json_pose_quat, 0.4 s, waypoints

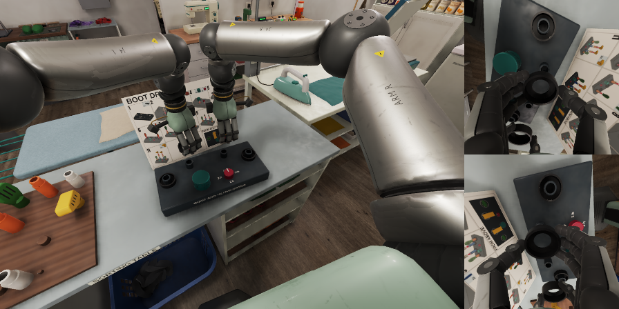R 629 -175 1038, 0 -1 -100, -100 4 0, 54, tips 0 -35 145, 23 30 146, 0 37 147, -23 29 146. L 616 -28 1039, 0 0 -100, 93 36 0, 54, tips 0 35 144, 23 -29 146, 0 -37 147, -23 -30 146. Base. Camera 132 -28 1476, 64 -23 -73, -33 -94 0
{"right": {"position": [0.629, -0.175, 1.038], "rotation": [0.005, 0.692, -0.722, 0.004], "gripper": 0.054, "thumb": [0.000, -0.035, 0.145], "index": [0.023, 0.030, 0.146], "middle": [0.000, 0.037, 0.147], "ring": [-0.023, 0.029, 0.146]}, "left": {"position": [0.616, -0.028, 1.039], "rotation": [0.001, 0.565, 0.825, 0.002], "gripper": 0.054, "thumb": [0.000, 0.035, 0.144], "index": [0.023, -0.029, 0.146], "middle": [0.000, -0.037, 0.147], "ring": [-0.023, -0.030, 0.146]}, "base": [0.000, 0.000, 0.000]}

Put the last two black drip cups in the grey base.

{"right": {"position": [0.634, -0.165, 0.984], "rotation": [0.008, 0.695, -0.719, -0.001], "gripper": 0.039, "thumb": [0.000, -0.024, 0.143], "index": [0.023, 0.026, 0.146], "middle": [0.000, 0.024, 0.145], "ring": [-0.023, 0.026, 0.145]}, "left": {"position": [0.623, -0.021, 0.984], "rotation": [0.000, 0.559, 0.829, -0.002], "gripper": 0.040, "thumb": [0.000, 0.025, 0.143], "index": [0.023, -0.027, 0.145], "middle": [0.000, -0.026, 0.145], "ring": [-0.023, -0.026, 0.145]}}
